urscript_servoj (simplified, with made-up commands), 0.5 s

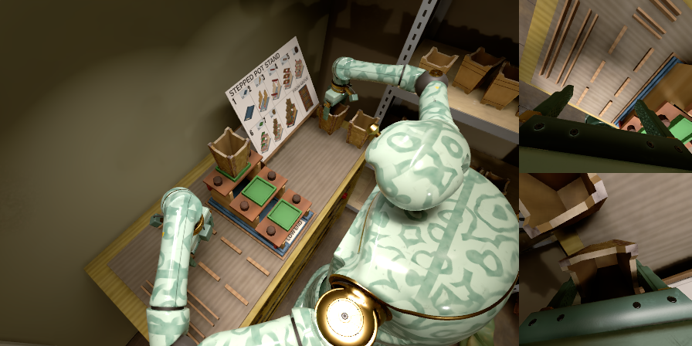R joints 91 77 -89 88 119 -100 53, 459 -514 916, 0 0 -100, 21 98 0, 90. L joints 86 53 -66 110 136 -133 -56, 466 261 1004, 0 0 -100, 34 -94 0, 110. Torso joints 296. Base. Camera 148 371 1739, 37 -44 -82, -79 -61 -3
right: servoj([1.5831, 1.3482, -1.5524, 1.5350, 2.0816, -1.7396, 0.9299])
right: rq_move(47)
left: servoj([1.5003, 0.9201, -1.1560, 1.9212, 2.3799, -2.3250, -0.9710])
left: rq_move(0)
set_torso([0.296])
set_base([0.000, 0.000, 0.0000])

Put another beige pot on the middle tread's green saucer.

right: servoj([1.7216, 1.3380, -1.5006, 1.6443, 2.2403, -2.0005, 1.1539])
right: rq_move(70)
set_base([0.000, 0.000, 0.0001])
